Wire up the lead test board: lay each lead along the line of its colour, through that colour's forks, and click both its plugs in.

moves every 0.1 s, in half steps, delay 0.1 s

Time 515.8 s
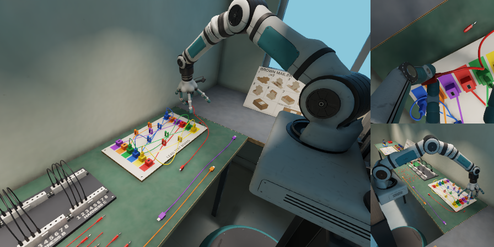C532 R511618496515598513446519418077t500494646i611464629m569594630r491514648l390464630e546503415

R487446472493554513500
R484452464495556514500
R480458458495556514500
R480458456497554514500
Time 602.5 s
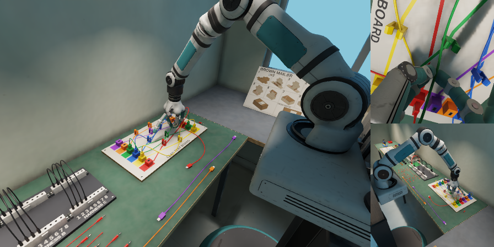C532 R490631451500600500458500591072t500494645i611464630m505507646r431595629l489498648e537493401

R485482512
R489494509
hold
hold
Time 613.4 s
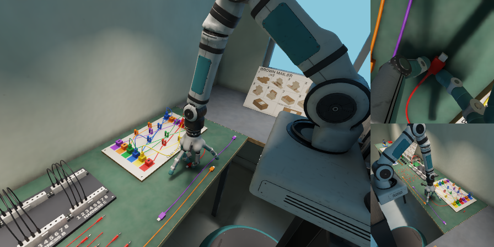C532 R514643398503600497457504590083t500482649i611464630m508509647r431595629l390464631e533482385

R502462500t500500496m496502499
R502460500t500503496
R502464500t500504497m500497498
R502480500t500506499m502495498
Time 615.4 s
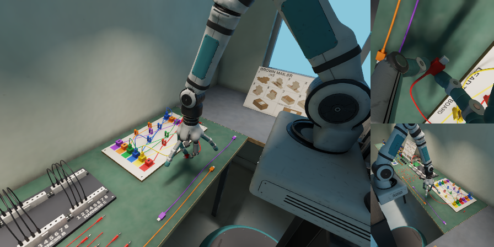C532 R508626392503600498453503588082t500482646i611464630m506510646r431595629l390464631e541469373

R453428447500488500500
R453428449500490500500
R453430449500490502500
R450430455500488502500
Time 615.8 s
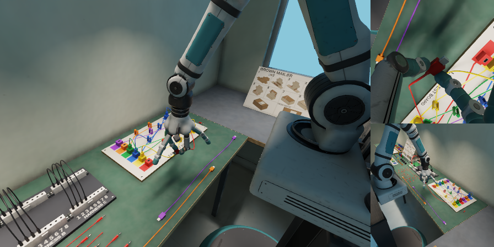C532 R497610380502600499446502584082t500482646i611464630m506510646r431595629l390464631e547462361

R445428464500488502500
R440428480500488502500
R432430495500488502500
R425436506500490502500
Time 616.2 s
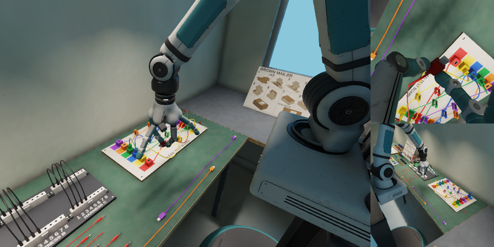C532 R485595372501600500439501579082t500482646i611464630m506510646r431595629l390464631e552458355

R422442514500492502500
R420454520
R419466526500498500500
R433476525
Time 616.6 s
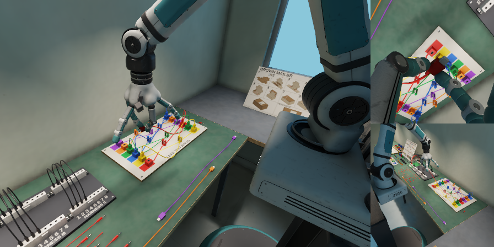C532 R467583375500600500434500575082t500482646i611464630m506510646r431595629l390464631e548460355

R454482521
R477490512
R496496504
hold
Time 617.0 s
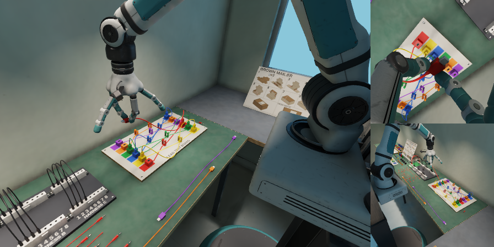C532 R456579379501600500434501575082t500482646i611464630m506510646r431595629l390464631e541465358

hold
R502498500500500502500
hold
hold
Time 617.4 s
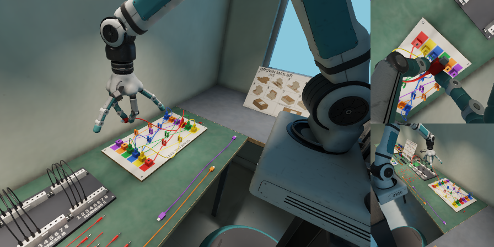C532 R455579379500600500434500575082t500482646i611464630m506510646r431595629l390464631e541465357

hold
hold
hold
hold
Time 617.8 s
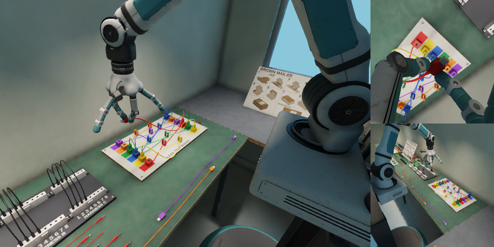C532 R455579379500600500434500575082t500482646i611464630m506510646r431595629l390464631e541464357

hold
R480496516500498500500
R457494530
R448494533
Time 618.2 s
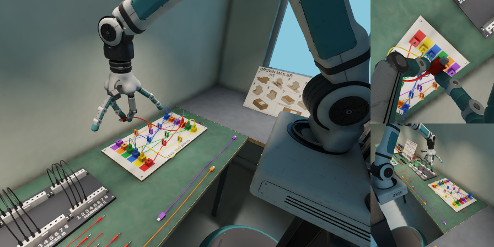C532 R452579381500600500433500574082t500482646i611464630m506510646r431595629l390464631e540465358

R457494528
R478494516
R495496506
hold
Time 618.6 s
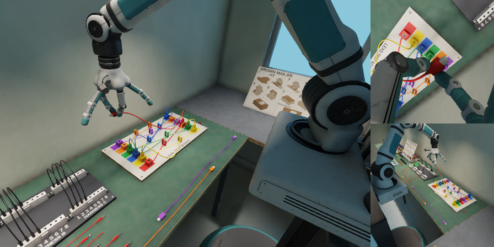C532 R444578386500600500433500574082t500482646i611464630m506510646r431595629l390464631e533471361

hold
hold
hold
hold
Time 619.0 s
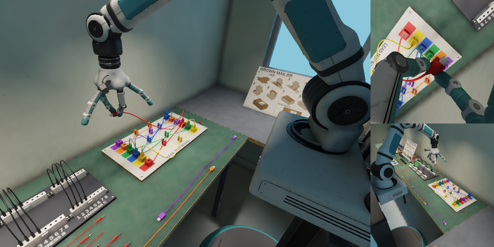C532 R444578386500600500433500574082t500482646i611464630m506510646r431595629l390464631e533471361

R504496502
hold
hold
hold
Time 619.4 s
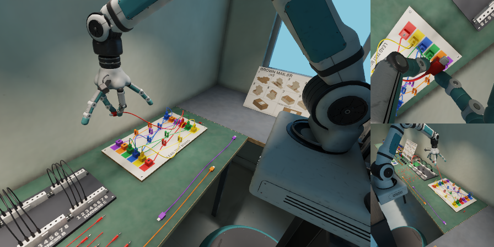C532 R444578386500600500433500574082t500482646i611464630m506510646r431595629l390464631e533471361

hold
R500522502500498500500
R496548504
R493564505
R493566505
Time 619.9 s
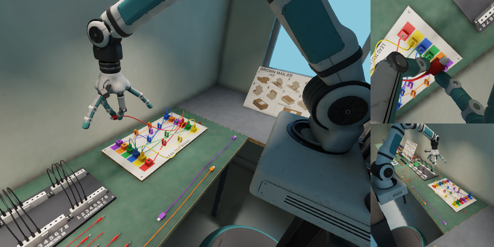C532 R444583386500600500432500574082t500482646i611464630m506510646r431595629l390464631e531473362

R496556504
R498540504
R500520502
hold
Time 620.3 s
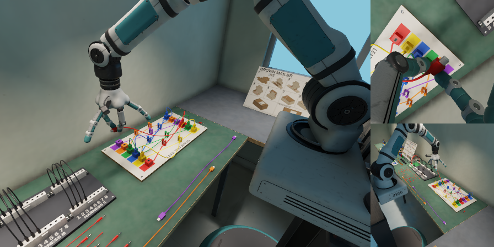C532 R442596387500600500432500574082t500482646i611464630m506510646r431595629l390464631e525479364

hold
hold
R508518499
R512540497
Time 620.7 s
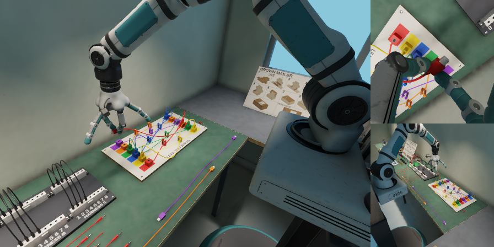C532 R442597387500600500432500574082t500482646i611464630m506510646r431595629l390464631e525479364

R508556497
R504558498
R502548500
R502534500
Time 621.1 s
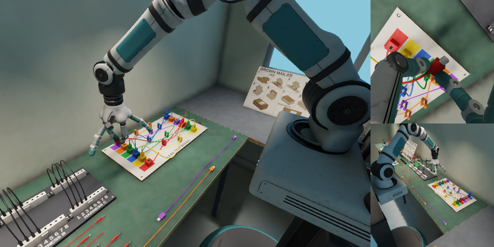C532 R443609387500600500432500574082t500482646i611464630m506510646r431595629l390464631e521483365

R504516500
hold
hold
hold
hold
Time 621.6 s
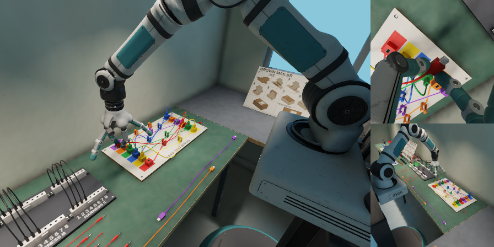C532 R443613387500600500432500574082t500482646i611464630m506510646r431595629l390464631e520486365

R522496516
R547494529
R572496524
R586504509
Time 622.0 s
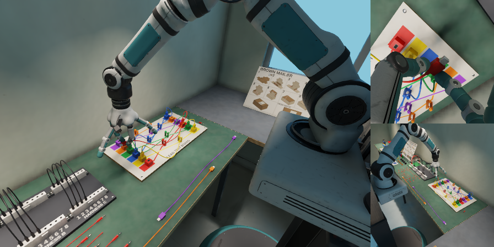C532 R450612390500600500432500574082t500482646i611464630m506510646r431595629l390464631e522483366

R579526498
R561550494
R535574496
R512584499
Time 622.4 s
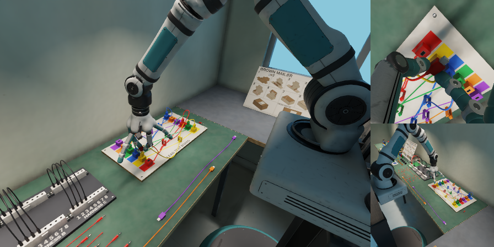C532 R464620390500600500432500574082t500482646i611464630m506510646r431595629l390464631e527479368

R502572500
R502552500
R504526500
hold
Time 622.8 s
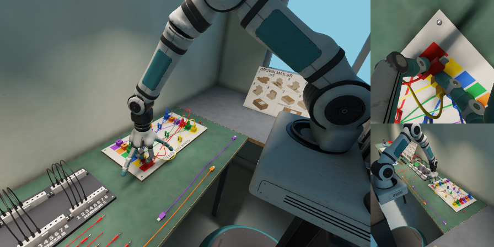C532 R465635390500600500432500574082t500482646i611464630m506510646r431595629l390464631e520488370

hold
hold
R500508498t500503500m502500500
R500518498500498500500t500505501m503501501
R502520498t500506501m504500501
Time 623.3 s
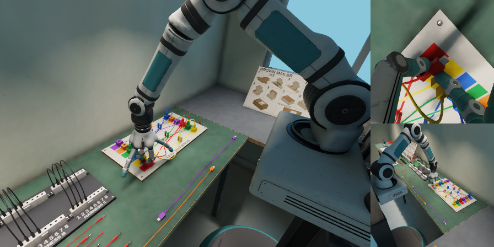C532 R465636390500600500432500574082t500482647i611464630m506510647r431595629l390464631e519489370

R502516500t500507499m503498500
R502510500t500505497m500496498
R502508500t500503495m497493496
R502506500
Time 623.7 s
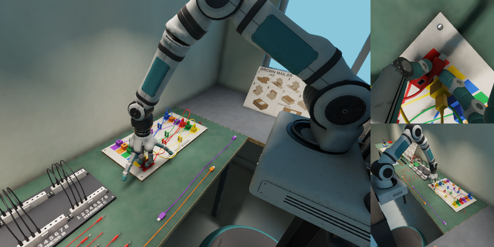C532 R464640389500600500432500573083t500486648i611464630m511513648r431595629l390464631e517492371

R504506500
R504504500t500497502m496497499
Rt500496504m493496498
Rt500495504m491494497
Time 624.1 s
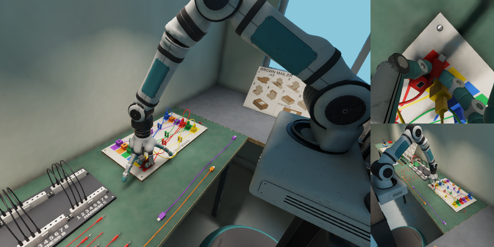C532 R464641389500600500432500573083t500485645i611464630m510512648r431595629l390464631e517492371

Rm491494496
Rt500502499m494494496
Rt500507496m499496497
hold
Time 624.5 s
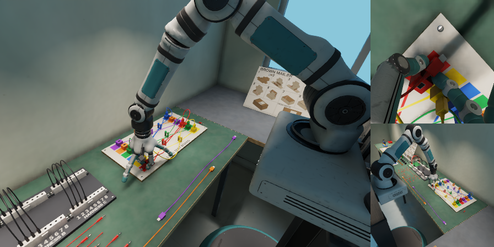C532 R465641389500600500432500573082t500479650i611464630m502508646r431595629l390464631e517493371

hold
Rt500505497m510502502
Rt500507496m514502503
Rt500507496m515501503
